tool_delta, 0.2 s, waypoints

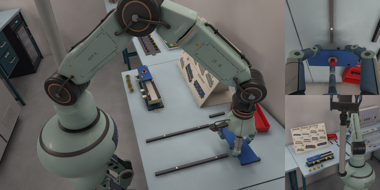R 244 612 430, 0 100 0, 31 0 95, 74, tips 0 -42 147, 37 24 146, -42 24 150. Base. Camera 677, -8 63 77, 99 13 0

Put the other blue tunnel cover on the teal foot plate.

R541527486500500500485t500506499i490500498m517491498 B500500500
